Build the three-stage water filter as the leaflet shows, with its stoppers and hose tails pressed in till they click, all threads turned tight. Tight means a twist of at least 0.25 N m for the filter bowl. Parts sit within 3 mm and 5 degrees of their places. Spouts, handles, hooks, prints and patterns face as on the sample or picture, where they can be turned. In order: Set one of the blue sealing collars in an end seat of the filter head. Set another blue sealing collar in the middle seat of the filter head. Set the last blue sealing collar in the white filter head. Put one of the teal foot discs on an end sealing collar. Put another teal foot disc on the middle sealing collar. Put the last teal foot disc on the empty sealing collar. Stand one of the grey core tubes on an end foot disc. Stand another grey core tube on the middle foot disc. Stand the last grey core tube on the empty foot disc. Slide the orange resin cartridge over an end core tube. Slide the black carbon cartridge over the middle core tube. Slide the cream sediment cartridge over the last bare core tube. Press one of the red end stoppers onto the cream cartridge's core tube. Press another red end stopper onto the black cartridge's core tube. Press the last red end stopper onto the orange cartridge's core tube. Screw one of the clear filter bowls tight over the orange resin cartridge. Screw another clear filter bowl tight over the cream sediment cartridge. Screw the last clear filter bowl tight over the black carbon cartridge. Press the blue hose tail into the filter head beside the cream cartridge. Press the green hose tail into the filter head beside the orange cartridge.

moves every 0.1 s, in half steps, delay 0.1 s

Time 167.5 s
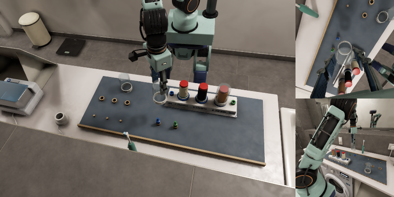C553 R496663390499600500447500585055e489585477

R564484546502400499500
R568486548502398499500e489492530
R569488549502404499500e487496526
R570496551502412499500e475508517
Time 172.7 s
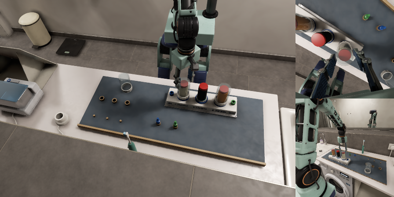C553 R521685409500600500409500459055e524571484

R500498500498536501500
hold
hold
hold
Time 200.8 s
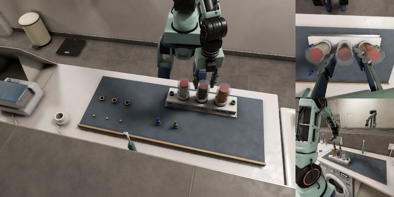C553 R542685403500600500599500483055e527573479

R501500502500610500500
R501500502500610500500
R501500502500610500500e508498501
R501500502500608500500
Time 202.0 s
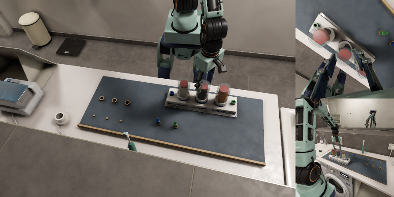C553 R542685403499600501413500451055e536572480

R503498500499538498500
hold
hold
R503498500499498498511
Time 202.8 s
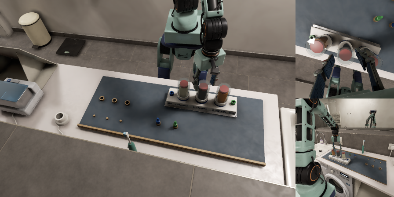C553 R542685404500600500409500459066e535572480

R500500500500404500500
R500500500498396501500
R500500500498396501500
R499500498500396500500
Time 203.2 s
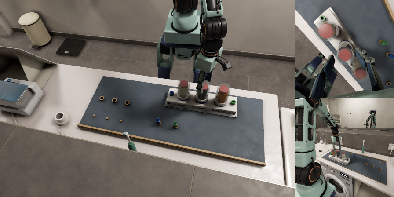C553 R542685404500600500450500413066e534572480

R499500498500396500500
R500500500500394500500
R501500502500396500500e481502497
R500500500500396500500
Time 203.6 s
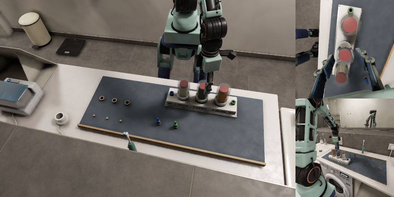C553 R542685404500600500537500407066e530572479

R497500500500396500500
R500502500501396502500
R500502500500394503500
R500500500500396500500
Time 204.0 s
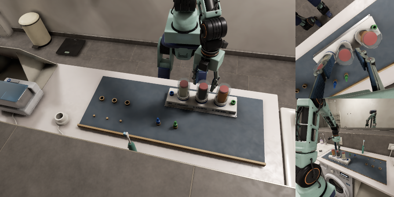C553 R542685404500600500592500461066e526573479

R500500500500398500500
R500500500500396500500
R500500500500394500500
R500500500500396500500e476504497
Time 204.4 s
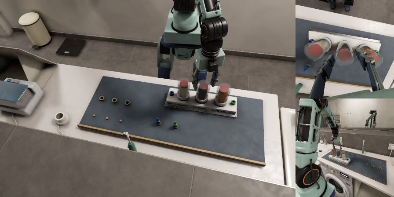C553 R542685404500600500592500538066e523573478

R500500500500396500500
R500500500500396500500
R500500500500394500500
R500500500500396500500
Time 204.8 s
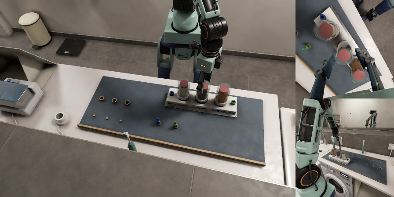C553 R542685404500600500537500593066e518574478

R500500500500396500500
R500500500498396501500
R500500500498396501500e469508495
R500502500500396500500
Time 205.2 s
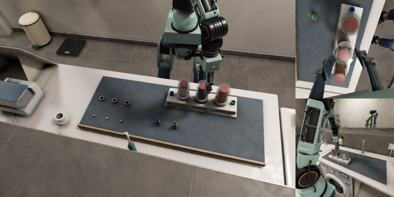C553 R542685403500600500460500592066e513576477

R498502501500396500500
R500500500500396500500
R501500502500396500500
R500502500500396500500
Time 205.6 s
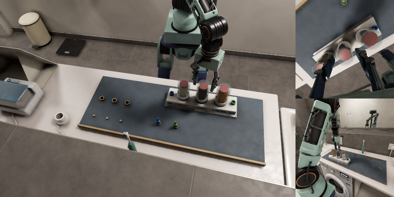C553 R542685404500600500406500535066e505579475

R500500500500400500500
R500500500500416500500
R500500500500438500480e465522488
R500502500500464500500e468522489
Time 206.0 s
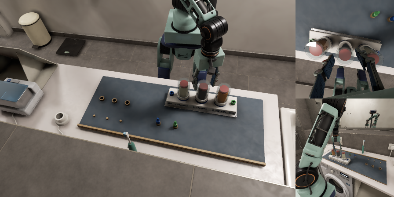C553 R542685404500600500405500467066e498583472

Re480516492
Re485512493
R501500502500504500500
R501500502500526500500e503498500
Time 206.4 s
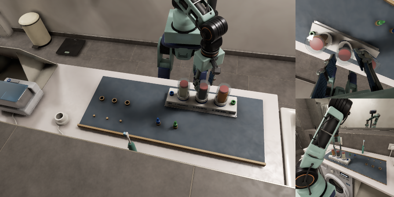C553 R542685403500600500409500458056e494585471

R501500502500554500500
R501500502500580500500
R501500502500596500500
R501500502500604500500e549472514
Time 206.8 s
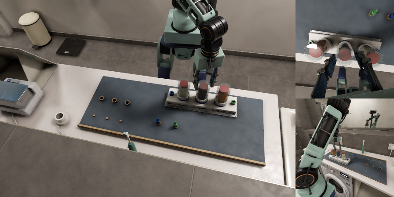C553 R542685403500600500400500503055e500582473

R501500502502606499500
R500500500502606499500
R500498500500604500500
R501498502500606500500
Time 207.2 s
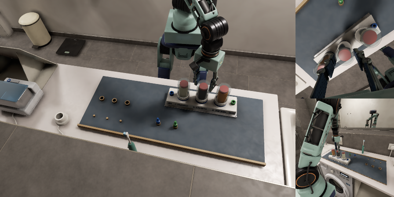C553 R542685403500600500433500574055e509577475

R501498502500604500500
R501498502500604500500
R501498502500606500500
R500498503500606500500
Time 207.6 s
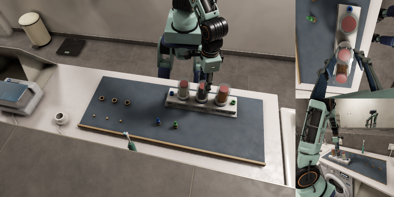C553 R542685403500600500495500600055e514575476

R500498503500604500500
R500498503500604500500
R500498503500604500500
R501498502500604500500
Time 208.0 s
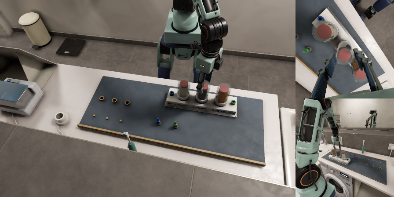C553 R542685403500600500569500572055e520574478

R501498502500604500500
R502496503500604500500
R502496503499604498500
R502496503499604498500
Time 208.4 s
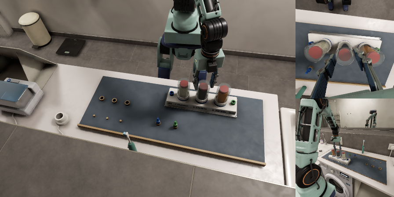C553 R542686403500600500600500492055e525573479

R502496503499606498500
R502496503500606497500
R502496503500606497500
R502496503499606498500
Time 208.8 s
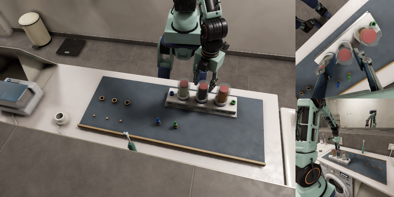C553 R541686403499600500564501423055e529572479

R504496502499606498500e505498504
R504496502499606498500
R504496502499604498500
R504496502499604498500
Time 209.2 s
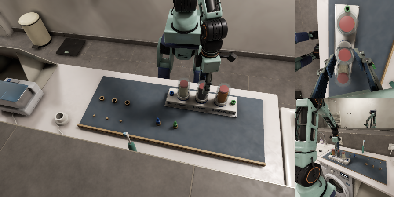C553 R541686403499600501489501401055e531572479

R503496500499604498500
R503496500499604498500
R503496500499602498500
R503494500499586498500
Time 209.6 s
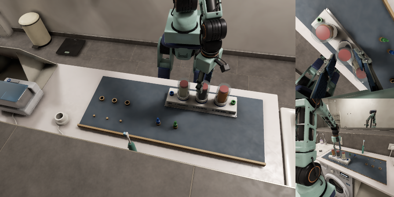C553 R541686404500600501428500431055e533572479

R503494500500564500500
R503494500500534500500
R503494500500512500500
hold
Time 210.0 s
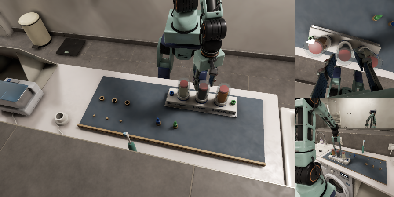C553 R542686404500600500404500473055e535572480

hold
R503494500500498500511
R503494500500492500500
R503496500500470500500
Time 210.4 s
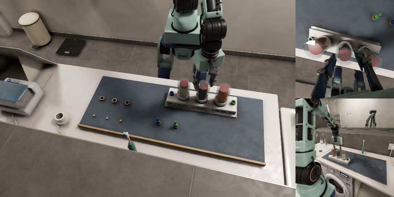C553 R542686404500600500403500474056e535572480

R497500500500446500500
R497502500500420500500
R500500500500404500500
R501500502500398500500
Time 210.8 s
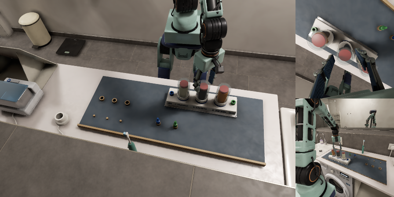C553 R542685404500600500426500432067e533572480

R500500500498394501500
R500500500498396501500
R500500500500396500500
R500500500500394500500
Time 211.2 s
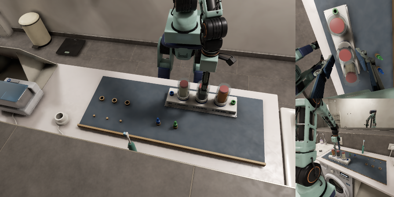C553 R542685404500600500497500400066e531572480

R500500500500394500500
R500500500501396502500e479502495
R500500500501396502500
R497500500500396500500
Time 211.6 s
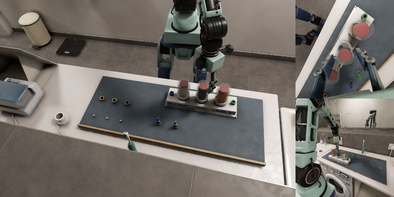C553 R542685404500600500570500428066e527572479

R500500500500396500500
R500500500500396500500
R500502500500394500500
R500500500500394500500
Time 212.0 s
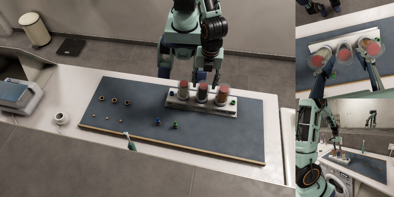C553 R542685404500600500600500500066e523573478

R500500500500396500500
R500500500498394501500
R500500500500396500500
R500500500500394500500e474508494
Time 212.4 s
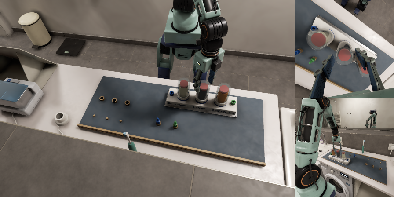C553 R542685404500600500570500571066e520574478

R500500500500396500500
R498500501498394501500
R500500500498396501500
R500502500501396502500
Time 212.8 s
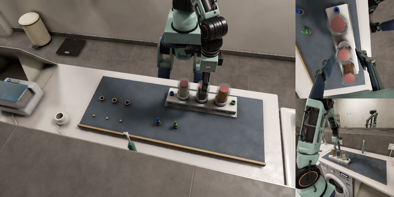C553 R542685404500600500498500600066e514575477

R500502500501394502500e466512490
R500500500500396500500
R498500501500396500500
R500500500500394500500
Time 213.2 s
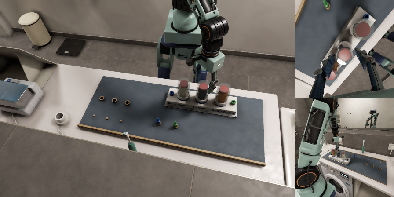C553 R542685404500600500434500575067e509577475

R502500499500394500500
R500500500500396500500
R500502500500400500500
R501502502500414500500
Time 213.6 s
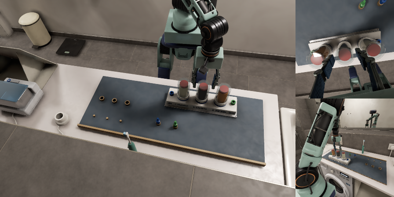C553 R542685404500600500400500496066e499582473

R500500500500438500480e464526486
R500500500500466500500
R497500500500488500500
R501500502
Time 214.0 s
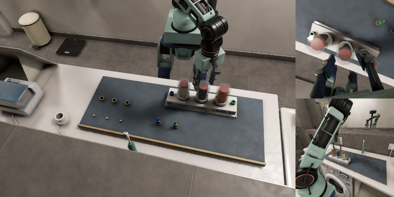C553 R542685403500600500409500458058e494585471

R501500502500504500500
R501500502500526500500
R501500502500554500500
R501500502502578499500
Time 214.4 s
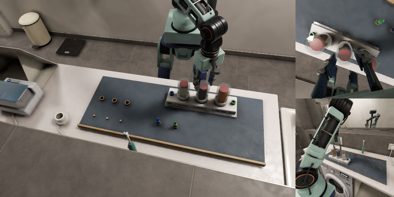C553 R542685403500600500407500464055e495585472

R501500502502596499500
R501500502500604500500
R501500502500604500500
R501498502500604500500
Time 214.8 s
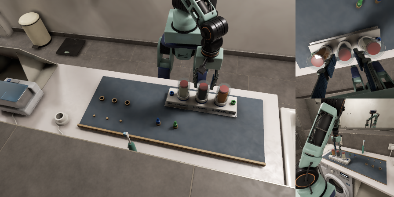C553 R542685403500600500408500539055e505579474

R500498500500606500500
R500498500499604498500
R501498502499604498500
R501498502500604500500
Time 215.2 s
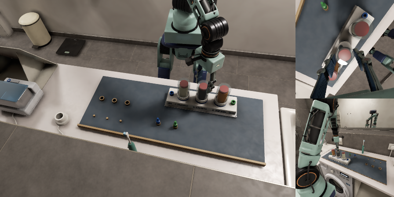C553 R542685403500600500455500589055e511576476

R501498502500606500500e522492507
R500498503500602500500
R500498503500604500500
R500498503500604500500
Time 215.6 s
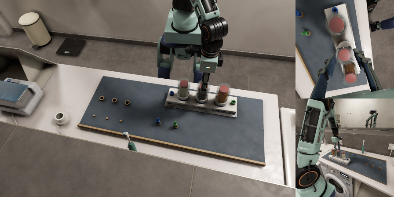C553 R542685403500600500531500595055e516575477

R500498503500604500500
R500496503500606500500
R501496502500604500500
R501496502500604500500
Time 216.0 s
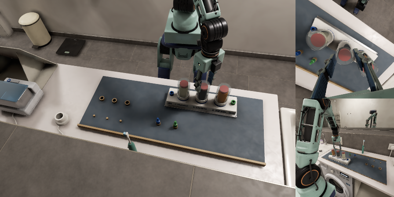C553 R542686403500600500590500545055e521574478

R502496503499606498500
R502496503499604498500
R502496503499602498500
R502496503499604498500
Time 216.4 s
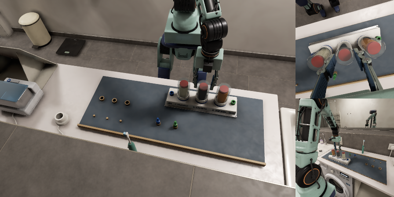C553 R542686403500600500591501458055e526573479

R502496503499604498500
R502496503499602498500
R502496503499602498500
R504496502499604498500
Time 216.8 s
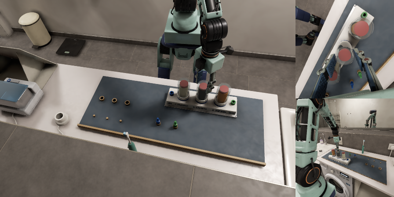C553 R541686403499600501534501406055e530572479

R504496502499604498500e506498505
R504496502499606498500
R503494500499604498500
R503494500499602498500
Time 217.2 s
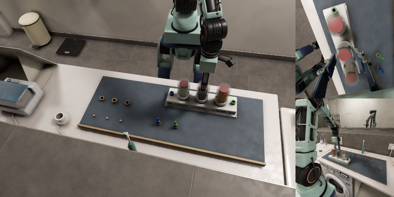C553 R541686403500600501457501410055e532572479

R503494500499600498500
R503494500497586500500
R503494500497564500500
R503494500497536500500
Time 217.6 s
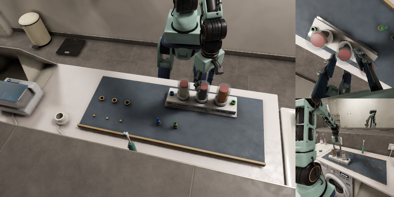C553 R542686404500600501410500456055e534572480

hold
R501494502500510500500
hold
R501494502500506500511
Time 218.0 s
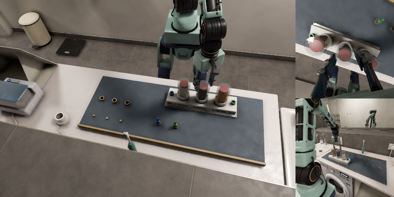C553 R542686403500600500407500464055e535572480

R501494502500506500500
R501496502
hold
R500498500
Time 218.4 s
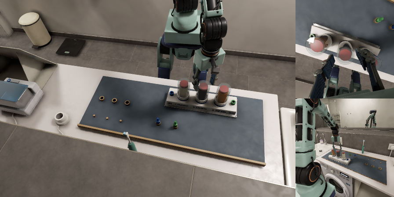C553 R542685404500600500406500466067e535572480

R500480500500498500500
R494464499500492500460
R471462486500470500460
R446470472500444500460
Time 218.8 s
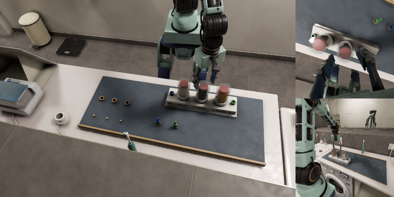C553 R542681403500600500407500464064e534571482

R428486463501424502500
R420498459501410502500
R421506460500404500500
R425510462498402501500
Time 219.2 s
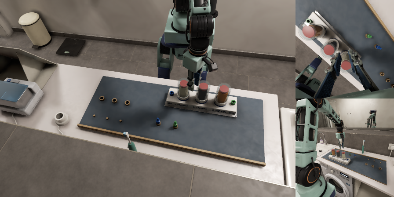C553 R527677396500600501439500421024e529573477

R429510464498400501500e454520469
R432510465498400501500
R432512465498404501500
R432516465500402500500
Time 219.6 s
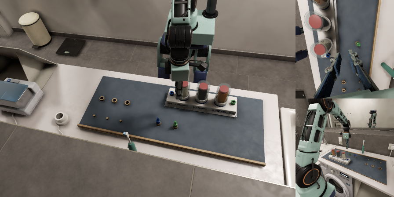C553 R511679388500600500508500400024e519578470

R431526465501402502500
R435540467498404501500
R443558471498404501500
R452572477498410501500
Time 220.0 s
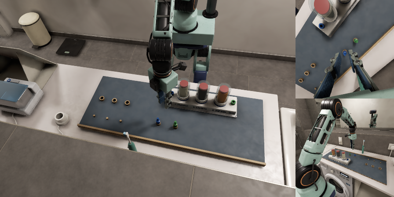C553 R495686380501600501579500438024e506588460

R472568485498432501500
R491550494498456501500
R500524500498478501500
hold
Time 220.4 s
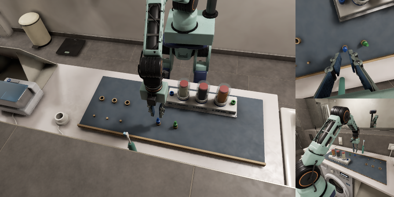C553 R490699377500600500598500479024e501594457

hold
hold
R500510500
R500522500
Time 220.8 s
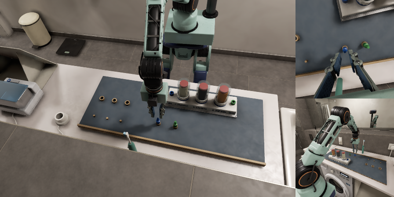C553 R490700377500600500598500480024e501594456

R502534499e490516490
R502538499
R500534500
R498526501500500500475
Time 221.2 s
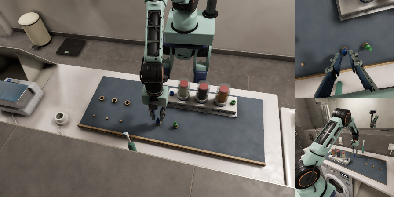C553 R490706377500600500598500480024e500596455

R500516500
R500508500
R500502500
hold
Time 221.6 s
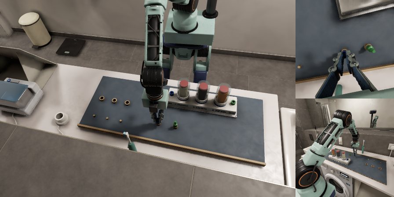C553 R490710377500600500598500480009e499598454

hold
hold
hold
R500488500
